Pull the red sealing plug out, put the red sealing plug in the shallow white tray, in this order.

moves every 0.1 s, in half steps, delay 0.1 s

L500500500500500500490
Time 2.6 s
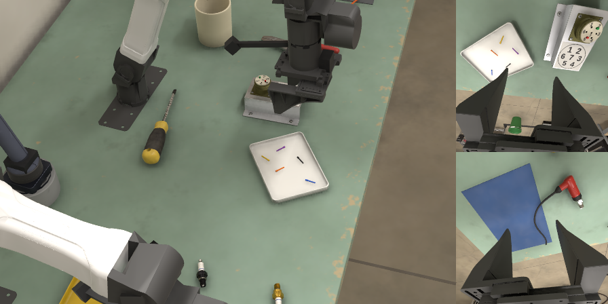C547 R458743375499600502538499592075 L515745510499600499538501593075

L497498509
L492492523502500501479
L483490547501498503500
L473488575503498503479
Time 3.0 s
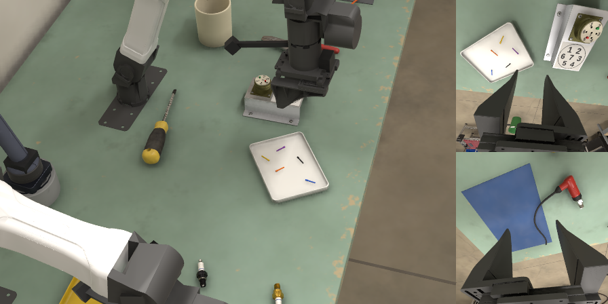C547 R458743375499600502538499592075 L515745510498600499538501593044

L462488599503498503500
L458490610504498501492
L460498603
L468512588503504499500
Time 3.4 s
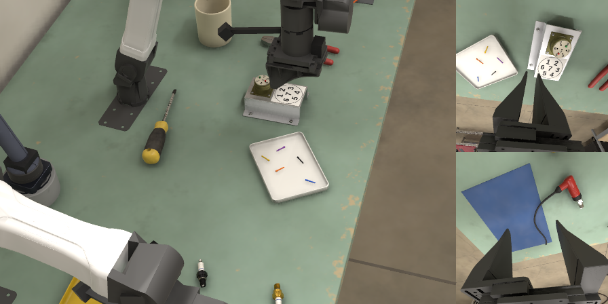C547 R458743375499600502538499592075 L510745523495600501534501594016

L480524565503506499500
L491528543
L501524526
hold
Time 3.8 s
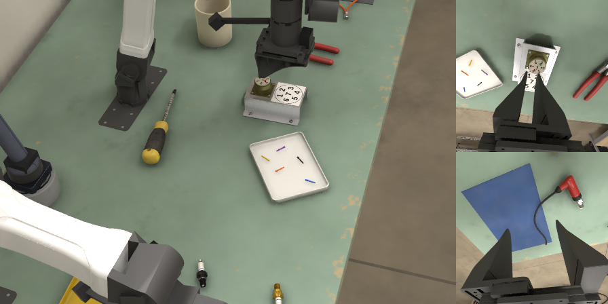C547 R458743375499600502538499592075 L505748532492600502533501594016

L507504509501504492500
hold
hold
L504502508501502496500
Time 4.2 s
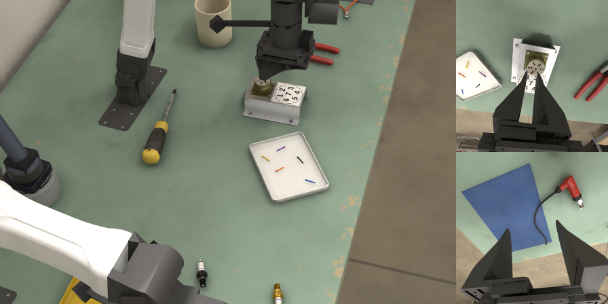C547 R458743375499600502538499592075 L506750532493600501535501594016

L503510510502502501500
L503518510
L503524510503500503500
L503526510502500505500
L501528509
L501526509
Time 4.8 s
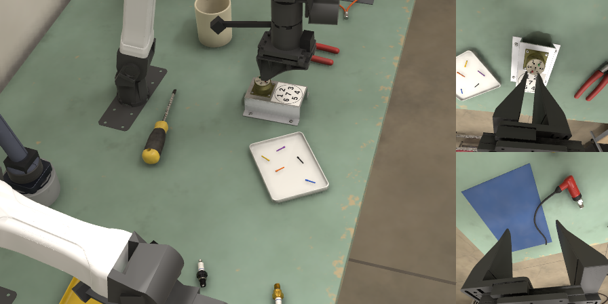C547 R458743375499600502538499592075 L507750532493600501535501594016

hold
L499518508502502505500
hold
hold
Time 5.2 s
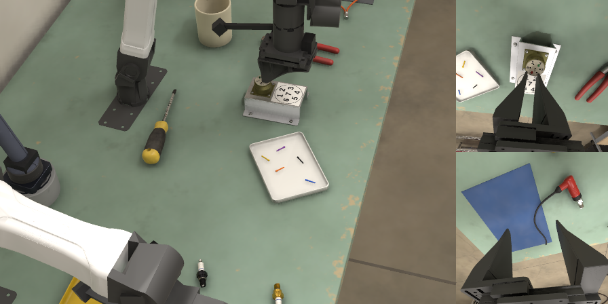C547 R458743375499600502538499592075 L507752532493600501535501594016

L497518508
L497520508
L497522508501500503500
L497524508
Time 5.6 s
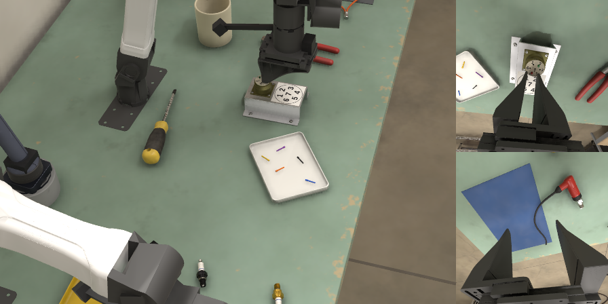C547 R458743375499600502538499592075 L507752532492600501535501594016

L498524506
L498522506
hold
hold
L498518506501500503484
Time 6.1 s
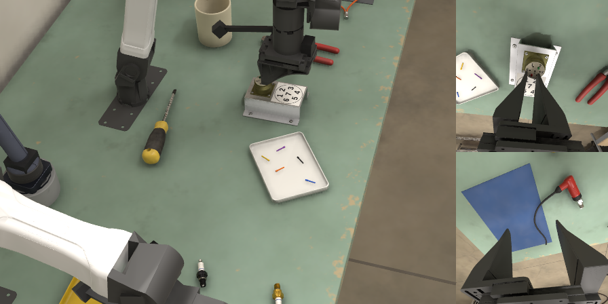C547 R458743375499600502538499592075 L507753533492600501535501594016

hold
hold
hold
L500514506502500501500
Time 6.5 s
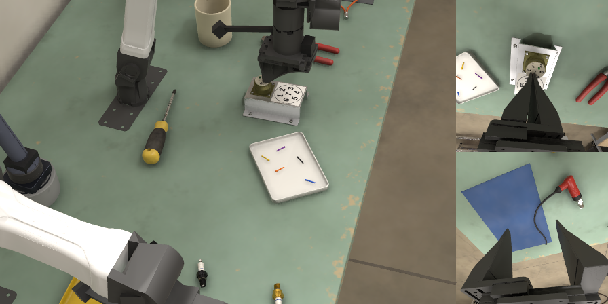C547 R458743375499600502538499592075 L507753532492600501535502594002

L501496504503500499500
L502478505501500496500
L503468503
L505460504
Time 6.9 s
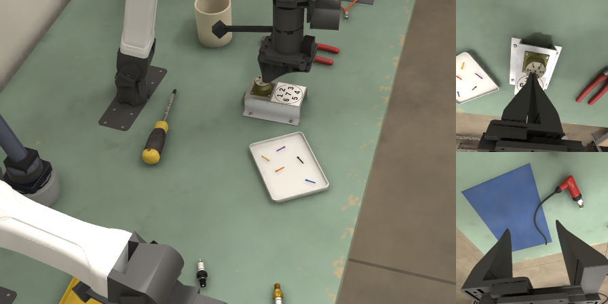C547 R458743375499600502538499592075 L507753532492600501535502594002

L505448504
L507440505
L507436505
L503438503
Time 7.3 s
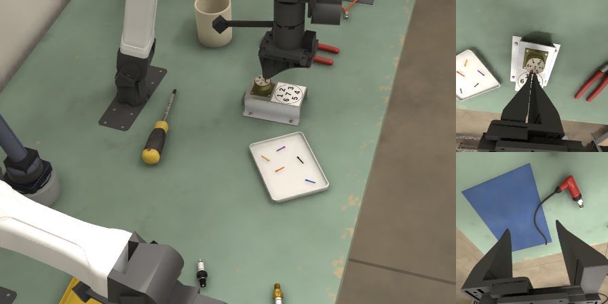C547 R458743375499600502538499592075 L507749532492600501535502594003

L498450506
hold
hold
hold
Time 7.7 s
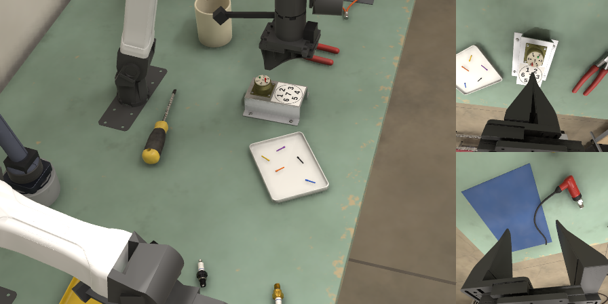C547 R458743375499600502538499592075 L507745532492600501535502594000

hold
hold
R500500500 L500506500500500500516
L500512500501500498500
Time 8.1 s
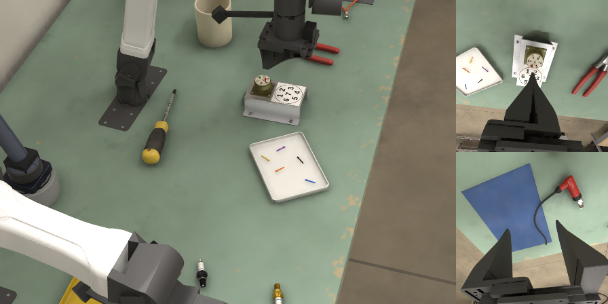C547 R458743375499600502538499592075 L507744532491600501534502594000

L499522502501500496500
L497530501
L497534503502500494500
L499530504501500492500
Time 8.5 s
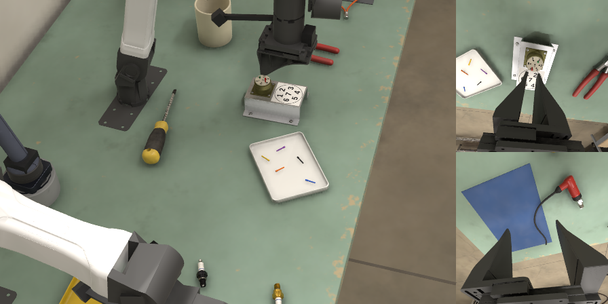C547 R458743375499600502538499592075 L506747532490599501535502594016

L503524503
L506518502500500487500
L508510503
L508506503
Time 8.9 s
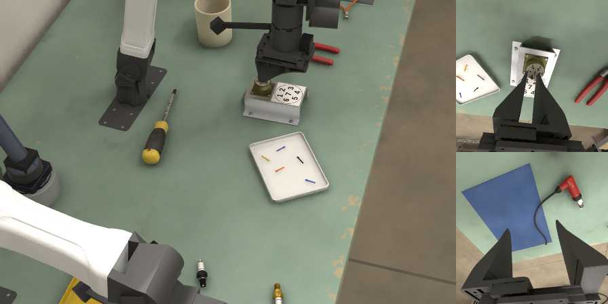C547 R458743375499600502538499592075 L505752532490600501535502594016

hold
hold
hold
hold
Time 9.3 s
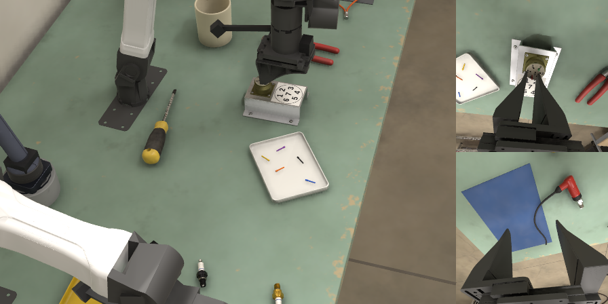C547 R458743375499600502538499592075 L506753532493600501535502594016

L501494504502500494484
L499494504
hold
hold
